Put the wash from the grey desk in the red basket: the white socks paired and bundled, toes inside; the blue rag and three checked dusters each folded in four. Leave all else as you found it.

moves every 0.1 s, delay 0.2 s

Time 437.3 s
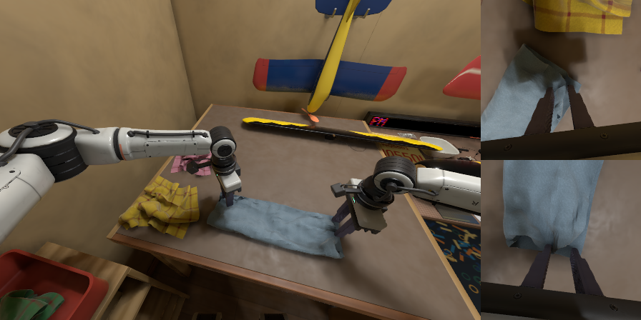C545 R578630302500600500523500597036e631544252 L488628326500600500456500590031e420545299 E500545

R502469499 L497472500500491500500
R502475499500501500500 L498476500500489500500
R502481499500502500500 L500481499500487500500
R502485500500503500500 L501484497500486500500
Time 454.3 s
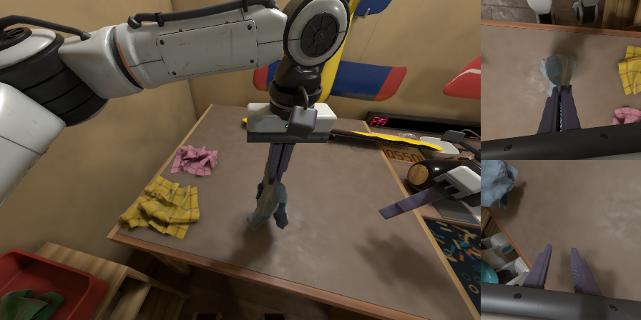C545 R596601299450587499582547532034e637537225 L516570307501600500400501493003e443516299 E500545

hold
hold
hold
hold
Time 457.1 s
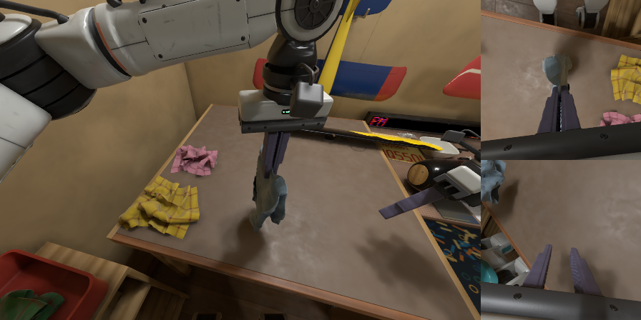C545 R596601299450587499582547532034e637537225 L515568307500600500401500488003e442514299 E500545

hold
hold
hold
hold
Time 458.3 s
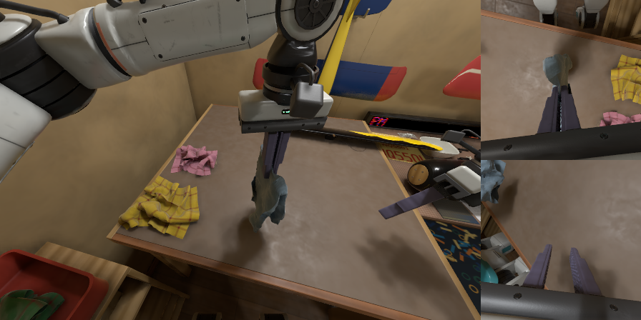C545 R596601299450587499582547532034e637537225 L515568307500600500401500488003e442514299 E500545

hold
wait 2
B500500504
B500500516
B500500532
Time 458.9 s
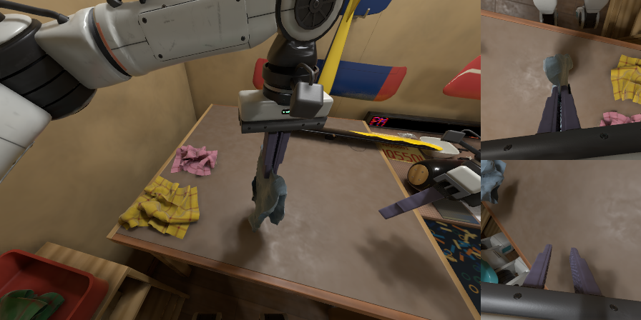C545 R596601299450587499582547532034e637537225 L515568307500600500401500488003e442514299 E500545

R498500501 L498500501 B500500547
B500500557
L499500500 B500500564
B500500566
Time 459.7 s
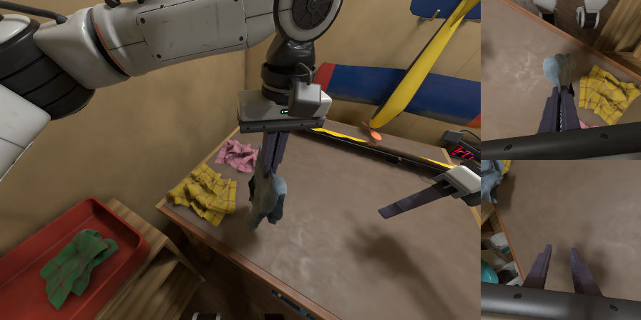C545 R595601299450587498582547532034e637537223 L515568307500600500401500488003e443515300 E500545

R501500499501500500500 B500500512
L502500500
hold
L500500500
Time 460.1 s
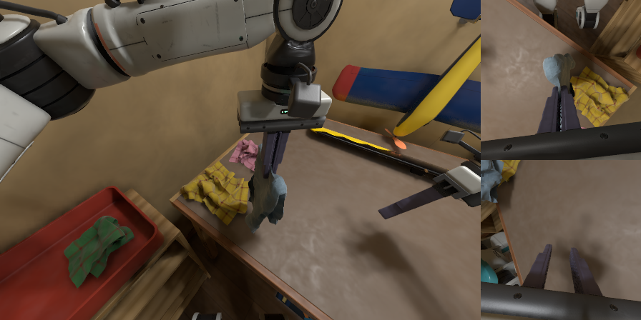C545 R595601299451587499582547533034e637537225 L515568307500600500401500488003e442515299 E500545

hold
hold
hold
hold
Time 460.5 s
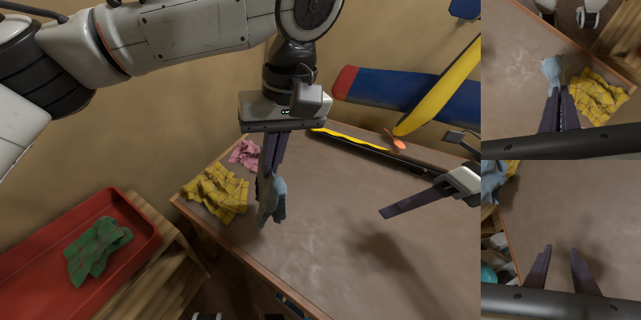C545 R595601299450587499582547533034e637537225 L515568307500600500401500488003e442515299 E500545

hold
hold
hold
hold
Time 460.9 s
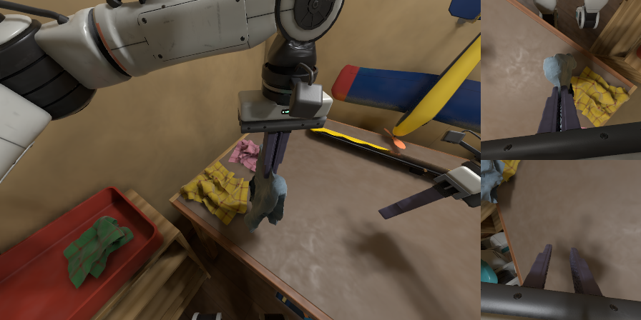C545 R595601299450587499582547533034e637537225 L515568307500600500401500488003e442515299 E500545

hold
hold
hold
hold
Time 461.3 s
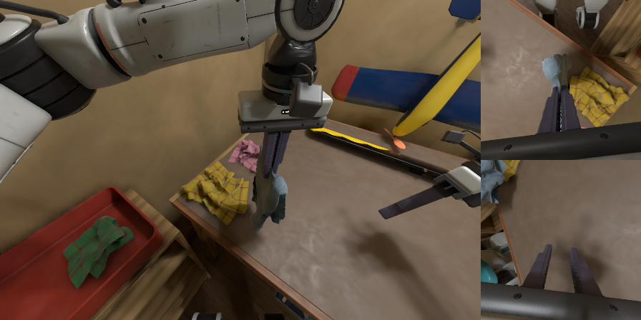C545 R595601299450587499582547533034e637537225 L515568307500600500401500488003e442515299 E500545

hold
hold
L495499500500496499500
L489498499500492497500
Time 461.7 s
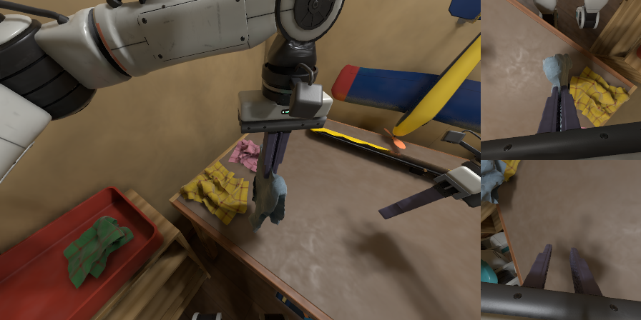C545 R595601299450587499582547533034e637537225 L515568307500600500401500488003e442515299 E500545

L485497499500489496500
L483496500500487495500
L481495499500485495500
L478495499500484495500
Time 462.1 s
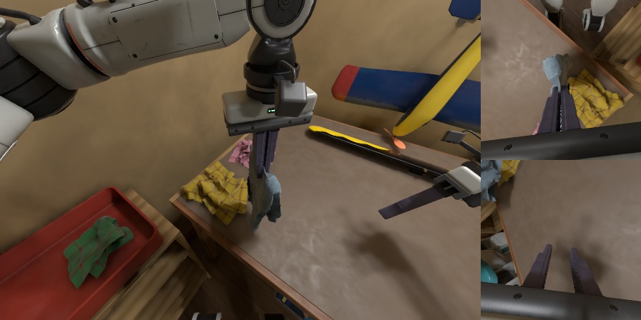C545 R595601299450587499582547533034e637537225 L508567306507600501405507470003e432515299 E500545

L477495499501483494500
L476495498501482494500
L476495498501482495500e466497488
L476496497501482496500
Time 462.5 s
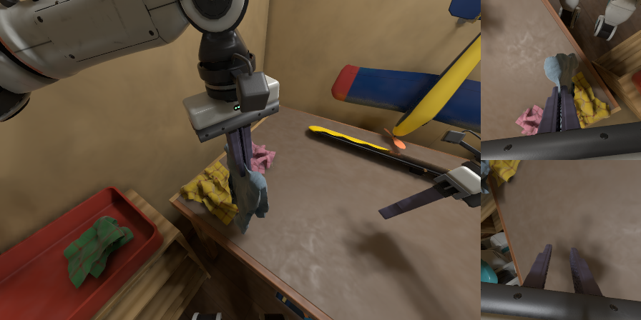C545 R595601299450587499582547533034e637537225 L498565306515599506417516446003e417516296 E500545

L477497496501483496500
L477497495501484497500
L478498494499485498500
L480499493498485498500
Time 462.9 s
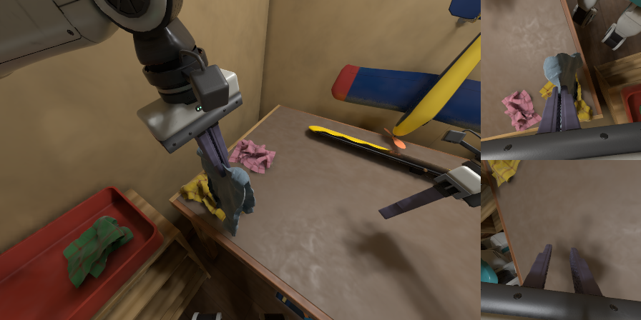C545 R595601299450587499582547533034e637537225 L488563304518598511433521429003e403515290 E500545

L480500492496486497500
L480500491494487497500
L479500490492488496500
L479500489491488495500
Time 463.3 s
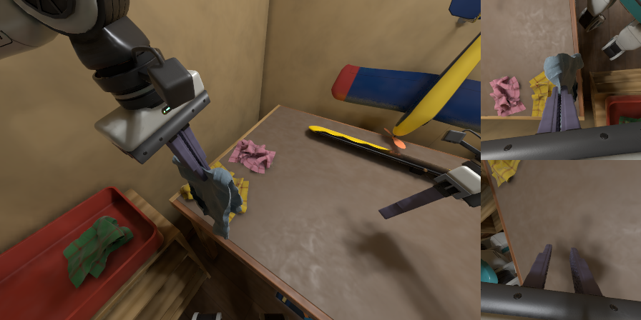C545 R595601299450587499582547533034e637537225 L478563300521597509453518414003e394517284 E500545

L479500488490487494500
L479500487490487494500e473509476
L479500487489488493500e474509473
L479500486489488493500
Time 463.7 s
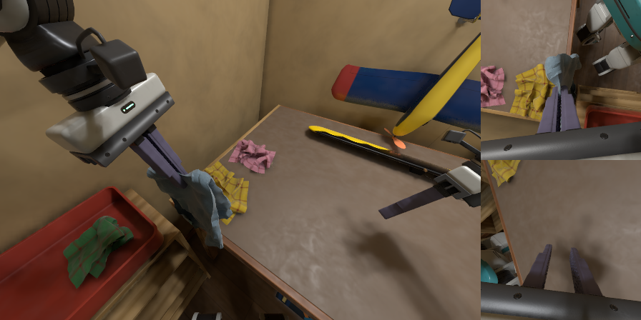C545 R595601299450587499582547533034e637537225 L470563295528596501470510405003e382522275 E500545

L479500485489487493500
L479500484489487493500
L479500483489487494500
L480500483490487495500
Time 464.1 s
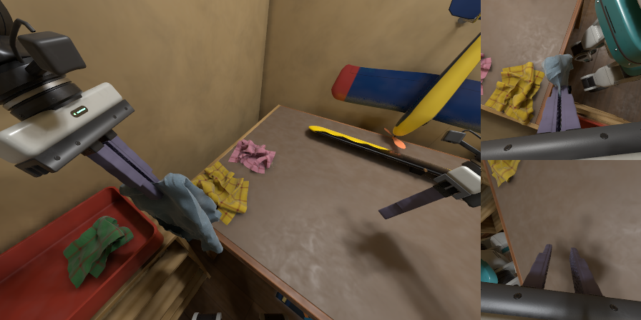C545 R595601299450587499582547533034e637537225 L460563289540591492489496401003e371527261 E500545

L481500482490487497500
L481500482490487498500
L481500481490488499500
L481501480488488500500
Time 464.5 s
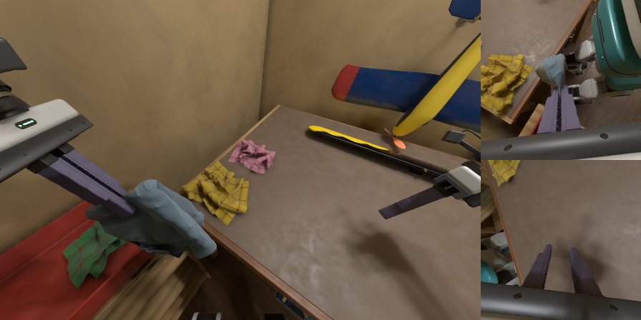C545 R595601299450587499582547533034e637537225 L452563281548587487509481402003e364531246 E500545

L482501480486489501500
L482502480485490502500
L481502479484491501500
L481502478484492501500
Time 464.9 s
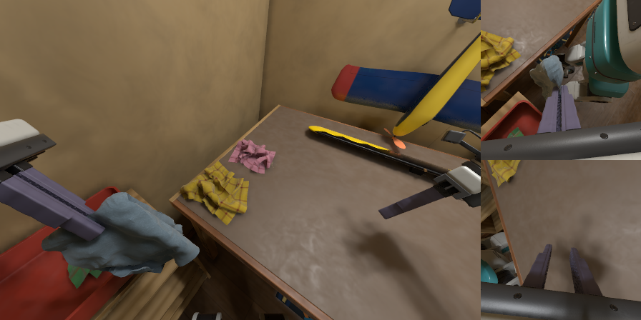C545 R595601299450587499582547533034e637537225 L442564271550583477527460413003e362534235 E500545

L481503477484492501500
L481504477485492501500
L480504476487493501500
L479503474489493502500
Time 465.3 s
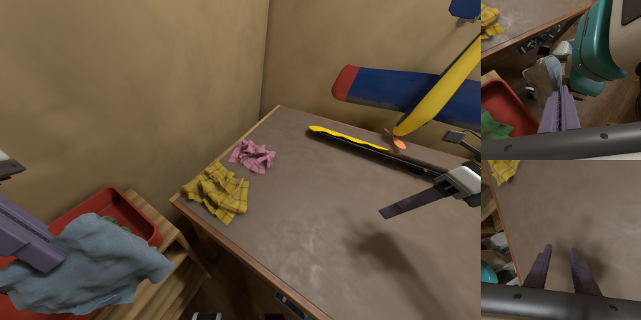C545 R595601299450587499582547533034e637537225 L435565262553578466537443427003e361536224 E500545

L478503472491492503500
L477504469493492503500e508507458
L474504464493491504500e512509452
Re500499501 L470504460492491505500e518497447
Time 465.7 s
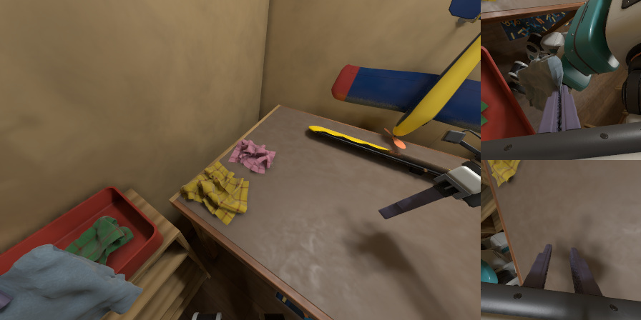C545 R595601299450587499582547533034e637537225 L425566249555574462547435440003e363538207 E500545

L470506461493491506500e524475446
L474506465493493505500e526463453
L480509477495496504500e520466472
L484513492497498502500e510476490
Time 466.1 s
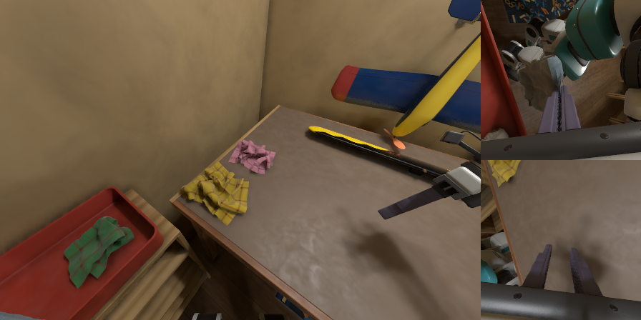C545 R595601299450587499582547533034e637537225 L411570231555574462560433456003e373530184 E500545

L480523507499499501500e500478507
L473534517e492477521
L471536520e488485526
L474532518e488497523
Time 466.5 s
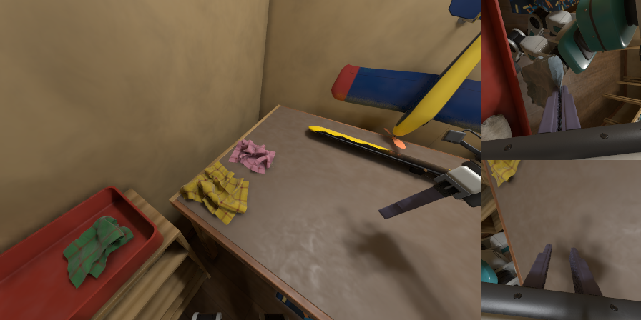C545 R595601299450587499582547533034e637537225 L403579234556574461560432458003e374520186 E500545

L485519511e493502512
Le498502503
L500500500
hold
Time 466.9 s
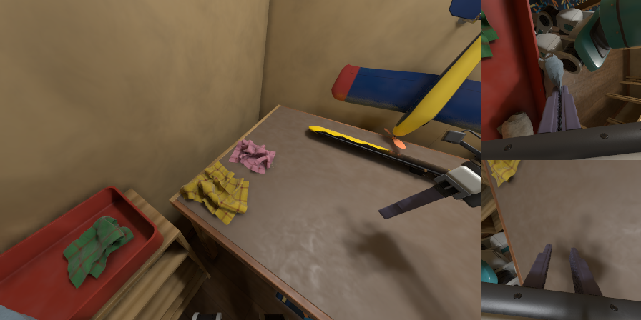C545 R595601299450587499582547533034e637537225 L396588239555574462561433457003e370519193 E500545

hold
hold
hold
L500499501
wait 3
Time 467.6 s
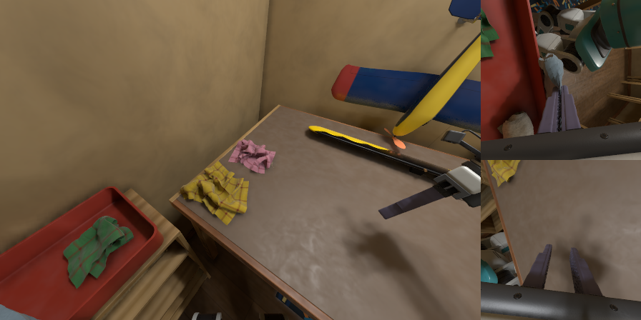C545 R595601299450587499582547533034e637537225 L396587239555574462561433457003e370519193 E500545

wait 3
R488499506501497497503 L495506504501500502500
R475499513503494494504 L488513508502500504500
R465498519504492492500 L482518512503500505500
R459498522504490492500 L480521514504500506500
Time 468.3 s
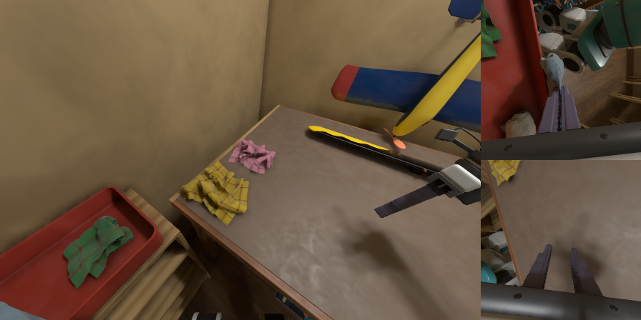C545 R590601302454589499582543537038e637537229 L393590240553576463563436456003e370520194 E500545

R455498523505489491500 L479522514505500507500
R454498524506489491500 L478521514505500507500
R454497523506490493500 L479518514506499508500
R455497522505491494500e479498547 L480516514506500509500
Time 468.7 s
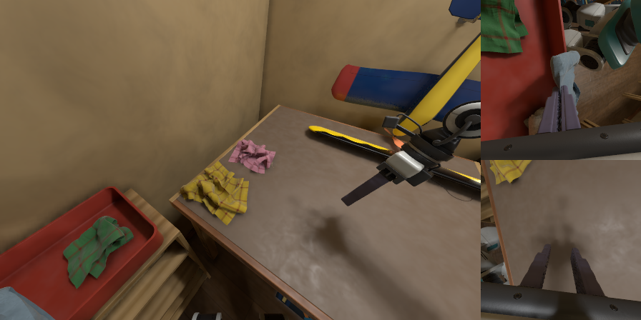C545 R568600313469595499579527555038e633539249 L383600247544584469569446452003e368522198 E500545

R455498521504492493500e474495548 L480514513507500510500
R454498521504492493500 L480514513507500511500
R454498521504491494500 L481514512508500511500
R455498520504491495503 L483513512508500510500
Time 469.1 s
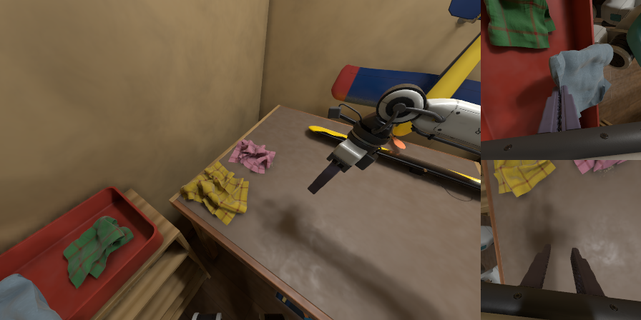C545 R550599321478598501574516565038e621538271 L375606253533592477575460448003e368522198 E500545

R457499519504493496500 L484513511507500510500
R460499518503493496500 L485514510506500510500
R461500518502493496500 L486514509506500509500
R461501518502494496500 L487515509507500509500
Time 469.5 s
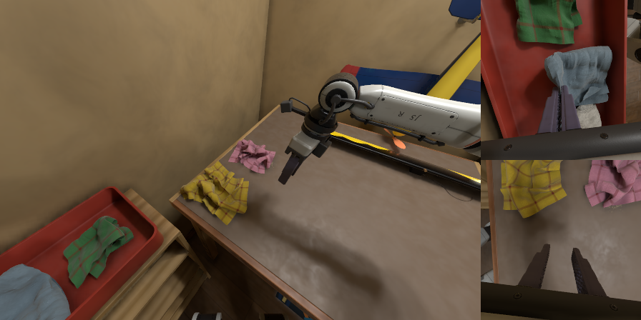C545 R529598331486599503565507576041e604536287 L367613258517598488580479444003e368521197 E500545

R464502516502495496500 L488515508506500508500
R467502515502495497500 L489513507505500507500e500503498
R472502513502496498500 L491512506505500507500
R478501510502497498500 L493509505504500506500
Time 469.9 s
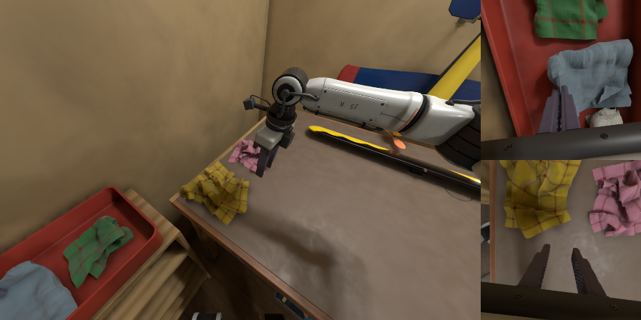C545 R513599338491600504559502581041e586535297 L362620261505600496582494443003e368522196 E500545

R488500506 L496505502
hold
hold
hold
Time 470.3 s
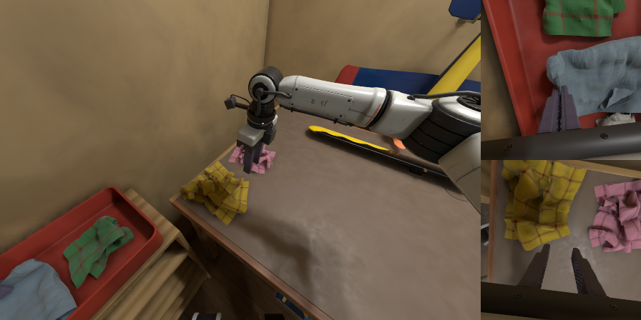C545 R509599340493600505557500582041e578535299 L361622262501600498582498443003e368522196 E500545

hold
hold
L498506501502500502500
L496512502503500504500
L496514502504500505500
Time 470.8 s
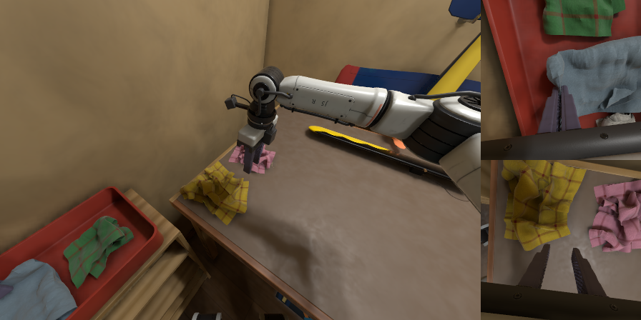C545 R509599340493600505558500582041e579535299 L360622263501600499582499443003e368522196 E500545

L496513502504500505510
L495507503503500504507
L496502503502500503518
L496500503502500503500
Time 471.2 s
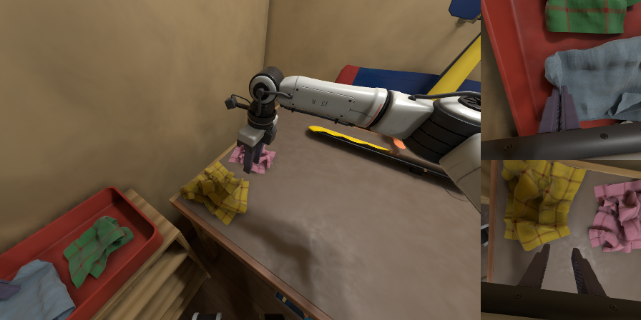C545 R509599340493600505558500582041e579535299 L359628263494600504582507443003e368522197 E500545

L496500503502500503522
L496500503502500503500
L496498502502500503523
L498489501502500502500
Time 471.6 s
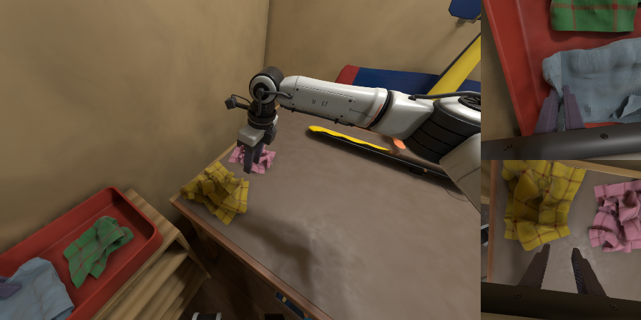C545 R509599340493600505558500582041e579535299 L357628265489599507581513443020e368521196 E500545

L500478500
L501470499e508496486
L502468499499499500500
L505469497499497499500
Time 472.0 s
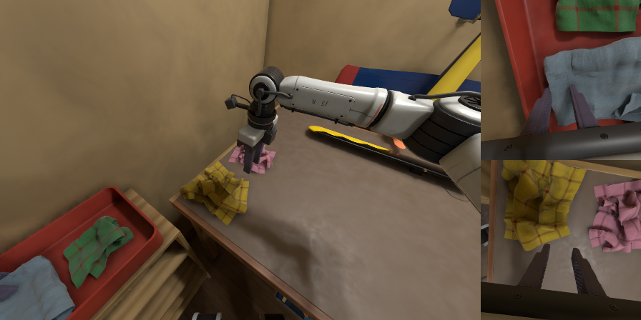C545 R509599340493600505558500582041e579535299 L356619265487599509581516443033e371519192 E500545

L509470494499494498505
L513472491499489496500
L517474489499486495507
L517477490499487495500
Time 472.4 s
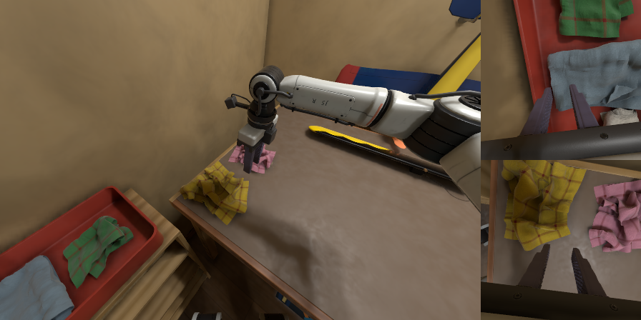C545 R509599340493600505558500582041e579535299 L360605262489599507587513452033e374516187 E500545

L514482491499489496500e506498492
L507491495499494497500e502501496
L502498499499498499500e499501500
hold
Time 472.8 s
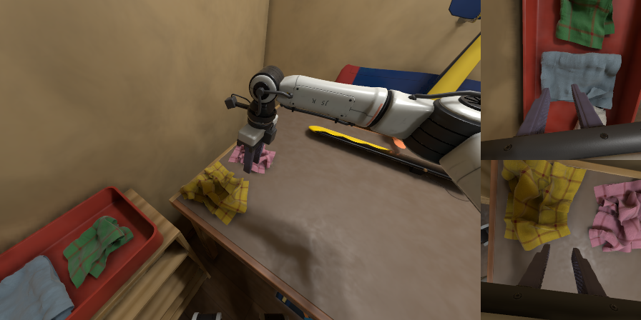C545 R509599340493600505558500582041e579535299 L366598259493600504594508466040e377515183 E500545

hold
hold
hold
L501501498500504499497
L503502495500509499500
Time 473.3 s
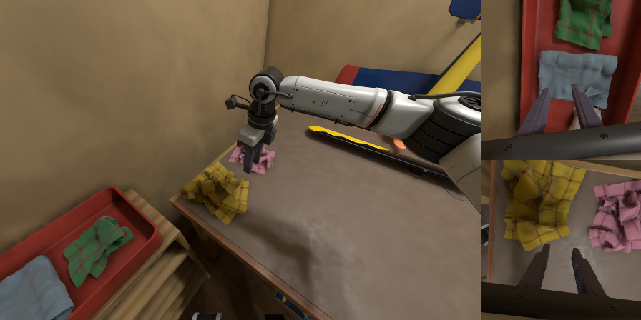C545 R509599340493600505558500582041e579535299 L366598259494600504594507466040e377515183 E500545

L505503494499512499500
L506503493498514499500
L506504491498515498495
L506505490498517498492
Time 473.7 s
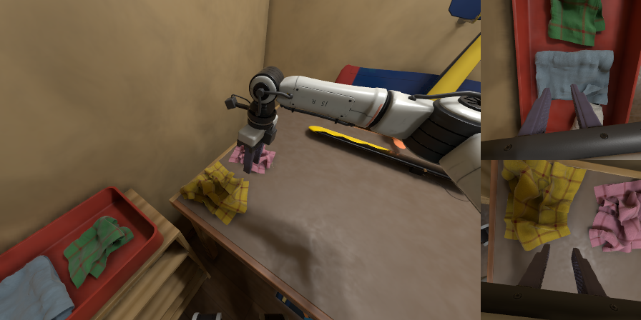C545 R509599340493600505558500582041e579535299 L368599256496600503587505450037e378515181 E500545

L507505490498518499500
L508505491499518499497
L507505491499518499500
L506505491499518499500e503504496
